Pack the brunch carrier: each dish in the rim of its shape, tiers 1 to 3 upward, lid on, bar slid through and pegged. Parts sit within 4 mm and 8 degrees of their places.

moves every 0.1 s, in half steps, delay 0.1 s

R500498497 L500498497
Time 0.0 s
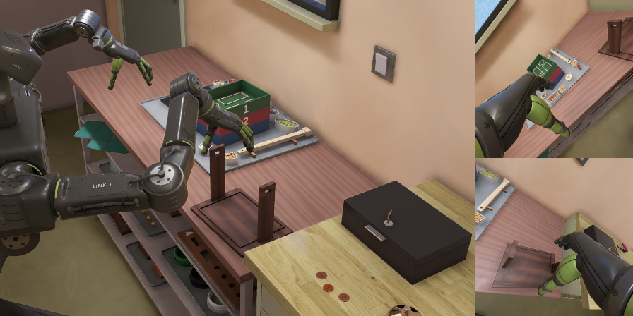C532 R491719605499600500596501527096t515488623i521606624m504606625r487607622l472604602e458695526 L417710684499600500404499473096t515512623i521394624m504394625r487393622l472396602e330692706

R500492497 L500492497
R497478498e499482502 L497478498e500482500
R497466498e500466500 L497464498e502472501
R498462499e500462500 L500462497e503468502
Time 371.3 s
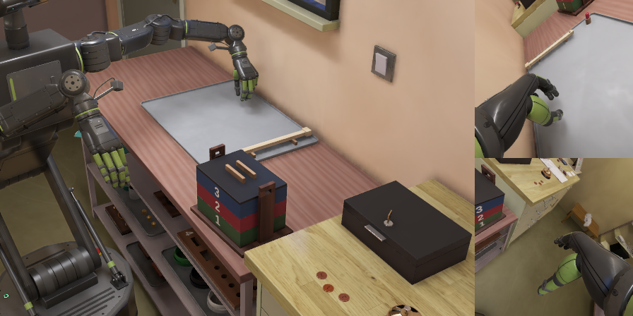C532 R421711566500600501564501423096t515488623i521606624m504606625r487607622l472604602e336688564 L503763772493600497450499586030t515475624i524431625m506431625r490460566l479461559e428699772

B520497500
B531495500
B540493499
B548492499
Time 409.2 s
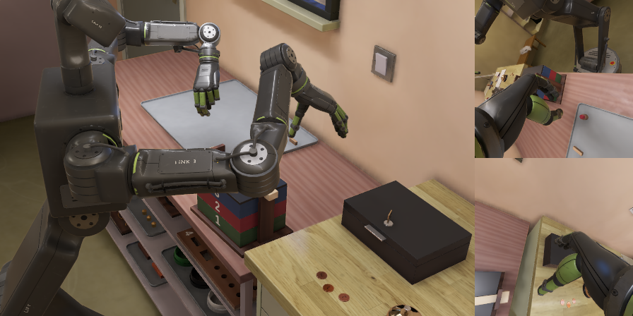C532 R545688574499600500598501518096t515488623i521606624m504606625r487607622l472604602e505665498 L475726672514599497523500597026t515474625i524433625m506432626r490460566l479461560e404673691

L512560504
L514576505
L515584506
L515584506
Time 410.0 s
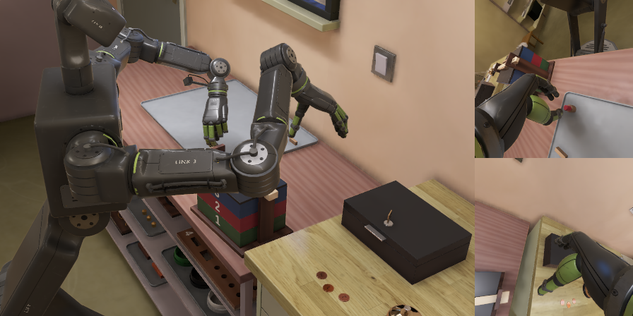C532 R545688574499600500598501518096t515488623i521606624m504606625r487607622l472604602e505665498 L480756675514599497524500597026t515474625i524433625m506432626r490460566l479461560e416681690

L501508498
hold
hold
hold
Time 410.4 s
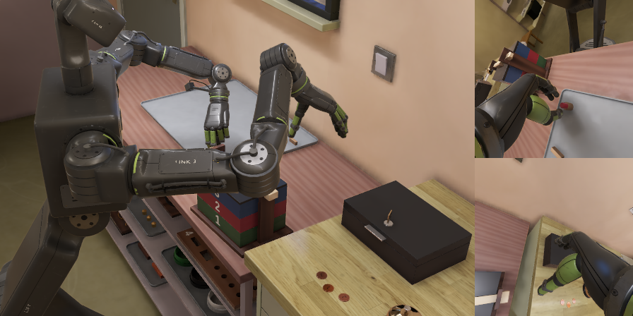C532 R545688574499600500598501518096t515488623i521606624m504606625r487607622l472604602e505665498 L481760675514599497524499597026t515474625i524433625m506432626r490460566l479461560e417682689

hold
L497498498
hold
hold
L498496499
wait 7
L501504496
L504512495
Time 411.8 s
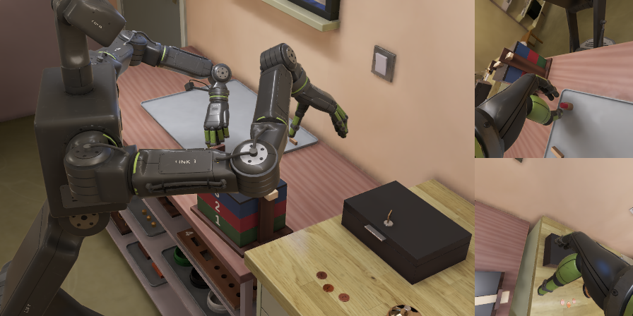C532 R545688574499600500598501518096t515488623i521606624m504606625r487607622l472604602e505665498 L481760676514599497524499597026t515474625i524433625m506432626r490460566l479461560e417682689

L505520496e522504496
L505526496e521506495
L504526495
L498524496
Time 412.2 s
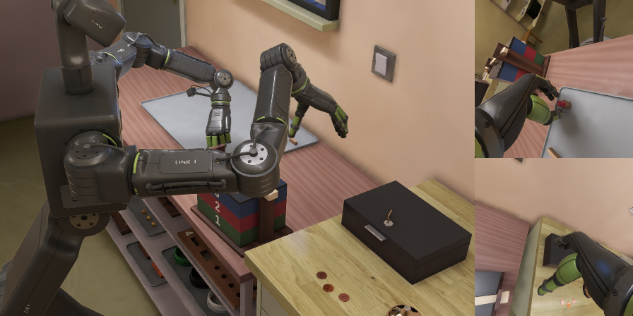C532 R545688574499600500598501518096t515488623i521606624m504606625r487607622l472604602e505665498 L482766675514599497524499597026t515474625i524433625m506432626r490460566l479461560e420683689

L497514498
L498506499
hold
hold
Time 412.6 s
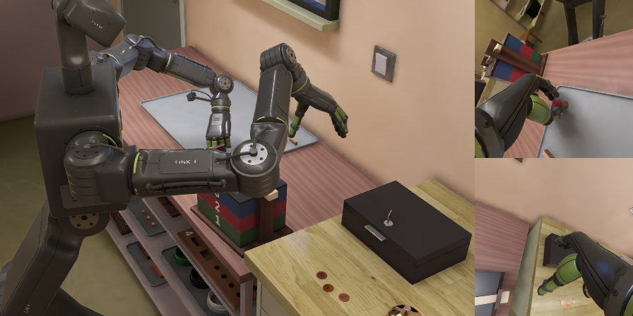C532 R545688574499600500598501518096t515488623i521606624m504606625r487607622l472604602e505665498 L482769675514599497524499597026t515474625i524433625m506432626r490460566l479461560e421685688

hold
Lt500494500i500504500m500505500
hold
L500498497t500494500i500504500m500506500
Lt500495500i500505500m500506500
Lt500495500m500506500
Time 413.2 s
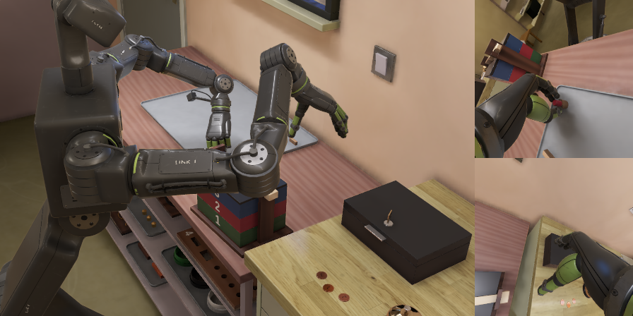C532 R545688574499600500598501518096t515488623i521606624m504606625r487607622l472604602e505665498 L482769675514599497524499597016t515468625i524437625m506437626r490460566l479461560e421685688

Lt500495500i500505500m500506500
Lt500499500i500505500m500506500
Lt500497499i500501500m500502499
Lt500491497i499502499m500503498r500500499l500500499
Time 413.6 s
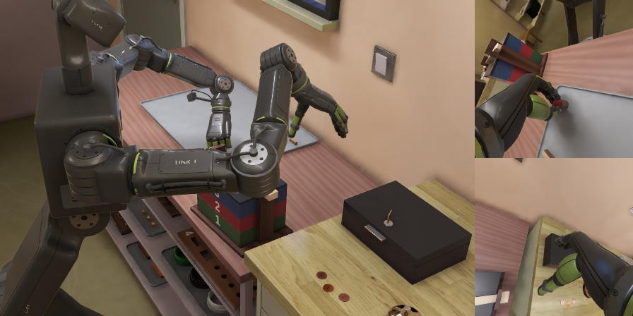C532 R545688574499600500598501518096t515488623i521606624m504606625r487607622l472604602e505665498 L483769675514599497524499597009t515466625i524441626m506443626r490460566l479461560e421685688

Lt501485495i499504498m499505497r500500497l500500497
Lt501483494i499506497m499507496l501500497
Lt501485495r500500497
Li499507497m500508496r500500497l501499498
